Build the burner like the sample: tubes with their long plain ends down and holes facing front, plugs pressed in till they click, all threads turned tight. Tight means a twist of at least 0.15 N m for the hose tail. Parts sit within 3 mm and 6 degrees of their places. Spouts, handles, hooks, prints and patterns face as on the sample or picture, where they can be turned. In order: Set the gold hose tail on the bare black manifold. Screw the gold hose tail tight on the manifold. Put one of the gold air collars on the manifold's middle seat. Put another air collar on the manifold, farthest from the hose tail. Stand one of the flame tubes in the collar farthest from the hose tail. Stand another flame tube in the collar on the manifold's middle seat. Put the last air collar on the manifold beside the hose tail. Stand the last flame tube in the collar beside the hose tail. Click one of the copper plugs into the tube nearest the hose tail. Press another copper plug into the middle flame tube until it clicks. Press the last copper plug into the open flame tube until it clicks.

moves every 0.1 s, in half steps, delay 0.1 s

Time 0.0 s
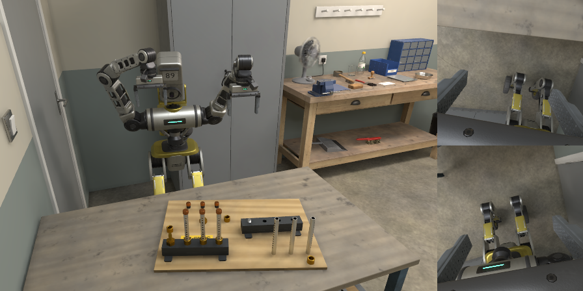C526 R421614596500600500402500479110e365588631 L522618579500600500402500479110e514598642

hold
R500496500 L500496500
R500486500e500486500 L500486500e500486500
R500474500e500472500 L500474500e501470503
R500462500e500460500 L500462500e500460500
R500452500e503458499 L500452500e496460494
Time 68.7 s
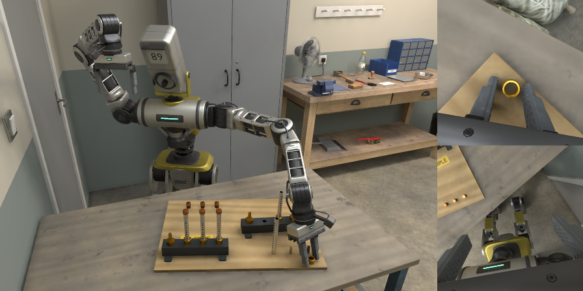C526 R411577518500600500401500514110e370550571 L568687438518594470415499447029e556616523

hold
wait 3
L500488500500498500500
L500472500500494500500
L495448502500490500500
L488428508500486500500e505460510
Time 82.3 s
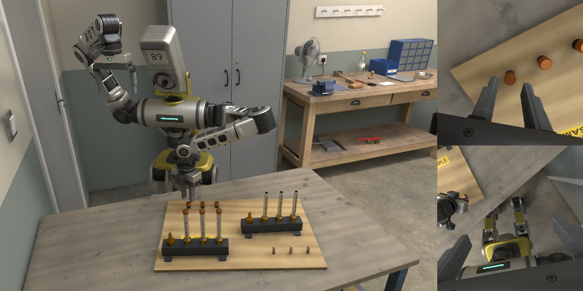C526 R410577518500600500401500514110e370550571 L467679508500600500579500438031e534599510

hold
L500502500
L500518500
L500532500
L500530500
L501520498499500502500
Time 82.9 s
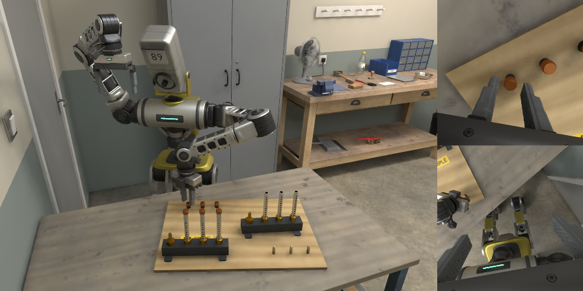C526 R411577518500600500401500514110e370550571 L467684508500600500579500438031e534601509

L500510500
L500504500
hold
L500500500500500500469
hold
hold
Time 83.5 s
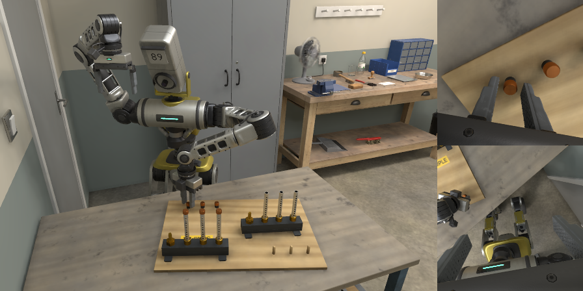C526 R410577518500600500401500514110e370550571 L467686508499600500579500438025e534603509

hold
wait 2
L500486500
L503468499
L516452491
L534442483
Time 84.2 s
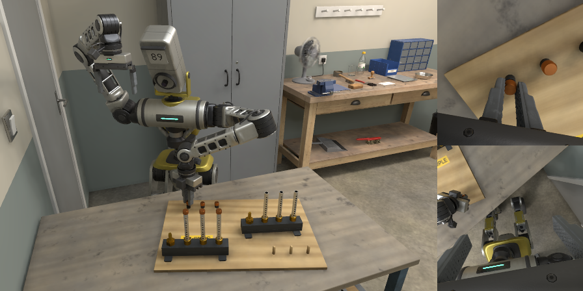C526 R410577518500600500401500514110e370550571 L467682508499600500579500438016e535601510

L555438474
L569438467
L579444462e564492555
L582448461e558496555
L584450462
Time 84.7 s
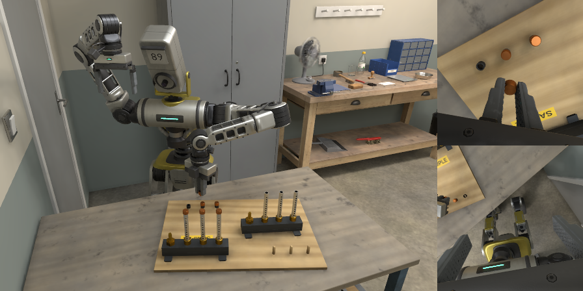C526 R411577518500600500401500514110e369550571 L482667501499600500579501438016e550597522

L584452460
L585454458
L587458459
L587458459
L587460459
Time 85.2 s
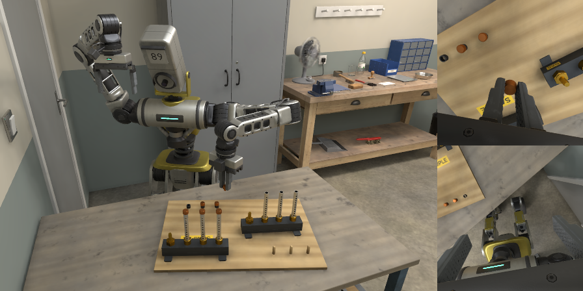C526 R410577518500600500401500514110e369550571 L505654490499600500579501438016e562600535

L588462457e513500522
L590466458
L584470460
L574478465
L553492474
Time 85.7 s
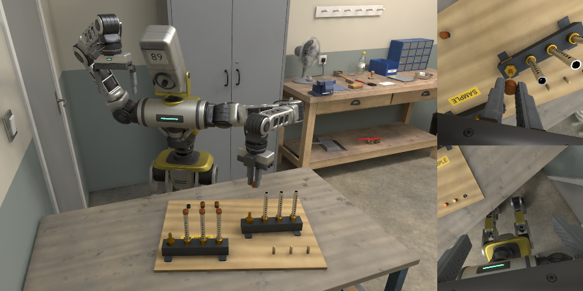C526 R410577519500600500401500514110e370550571 L528644479499600500579501438016e566602540

L532502485
L514504492
hold
L500500500
hold
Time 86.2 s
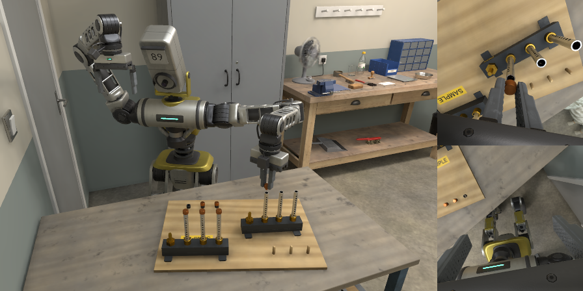C526 R410577518500600500401500514110e370550571 L536644475499600500579500438016e566602540

L500502500
L500508500
L500518500
L500520500
L500520500
L500520500
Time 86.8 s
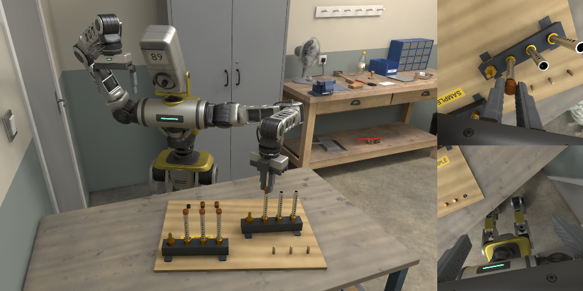C526 R411577518500600500401500514110e370550571 L536647475499600500579500438016e566603540

L502524501
L504528501503500499500
L506530502
L506532500
L506534502
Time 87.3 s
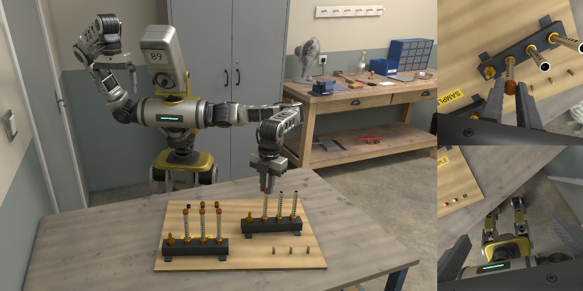C526 R410577519500600500401500514110e369550571 L536648475500600499579499438016e567604540

L504528501504498500500
L506528502
hold
L506530502
L504530501504500500500
hold
L506528502
L504518501502500501500
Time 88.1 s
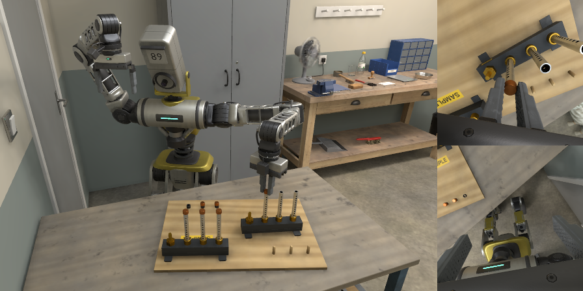C526 R410577519500600500401500514110e369550571 L536649475500600499579500438016e566604540

L500508500500500500500
L500498500
L500492500
L500490500
hold
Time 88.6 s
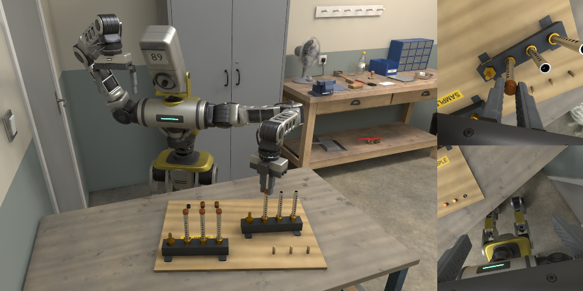C526 R411577518500600500401500514110e370550571 L536649475500600499579500438016e567604540

hold
hold
L500504500
L500508500500500500514
L500508500
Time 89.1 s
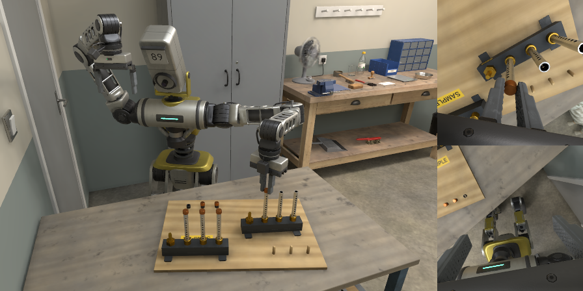C526 R411577518500600500401500514110e370550571 L536648475500600499579500438016e567604540

hold
hold
L499498502
L497490501e499492502
L491478505e497486501
L470472516
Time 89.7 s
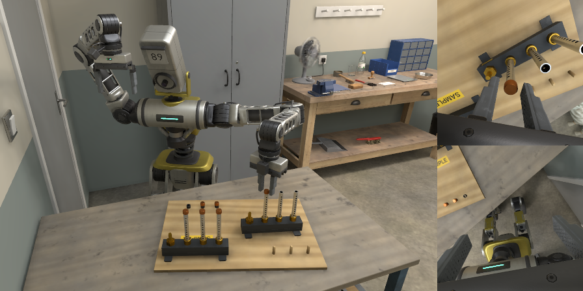C526 R411577518500600500401500514110e370550571 L536648475500600499579500438030e567604540

L447476531
L428496543
L418518550
L418534550
L419542548e492494488
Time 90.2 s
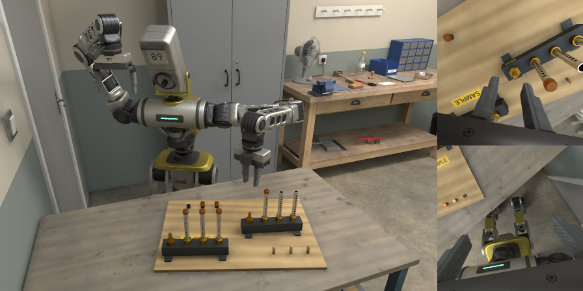C526 R410577519500600500401500514110e370550571 L521646484500600499579499438030e566602540

L420550546e488492482
L422552547e480492473
L426556546
L428558543
L428564541
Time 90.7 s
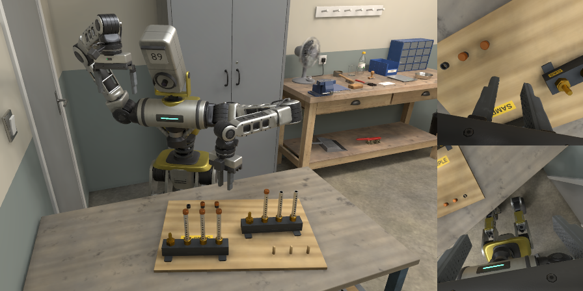C526 R411577518500600500401500514110e370550571 L501659496500600499579499438030e562600534

L430564541
L438562538
L449558532e455500457
L463544522e464502466
L478528513
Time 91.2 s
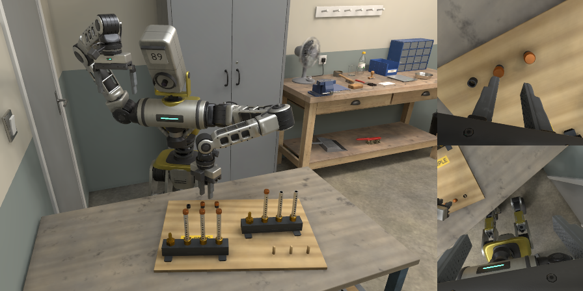C526 R410577518500600500401500514110e370550571 L483675507500600500579500438030e551601522

L489512506
L497504501
L500500500
hold
L500502500
L501518498501498498500
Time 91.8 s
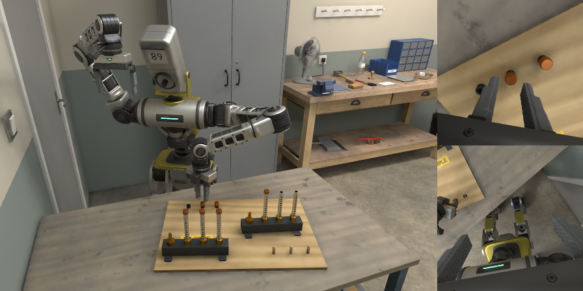C526 R411577518500600500401500514110e369550571 L480679508500600499579500438030e548601519

L501534498
L501532498
L502522501
L500510500
hold
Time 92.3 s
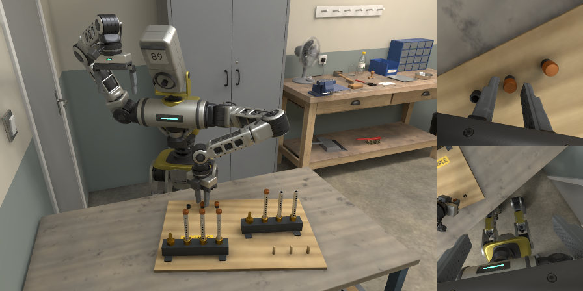C526 R411577518500600500401500514110e369550571 L481685508501600500579499439030e547604517

hold
L500500500502500501470
hold
hold
hold
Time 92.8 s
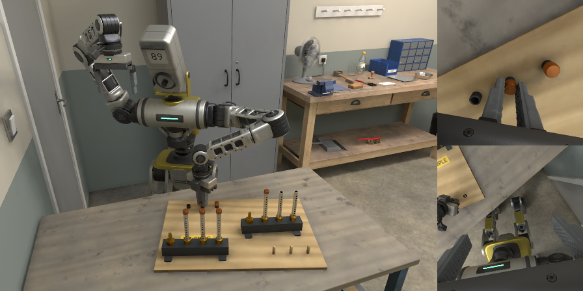C526 R411577518500600500401500514110e369550571 L480686508500600501579500439016e547605517

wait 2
L500486500
L503468499
L513448494
L529436488
L547428478e545478550
